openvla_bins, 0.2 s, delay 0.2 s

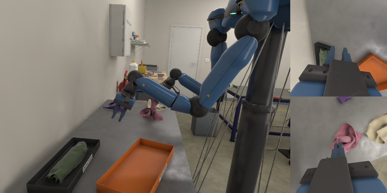R 77 24 1245, -51 74 44, 29 -34 90, 2. L -142 106 931, -42 87 25, 90 44 1, 27. Base. Camera 469, 5 -97 -24

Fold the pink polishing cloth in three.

117 112 118 139 105 123 0 128 128 128 128 128 128 73 128 128 128
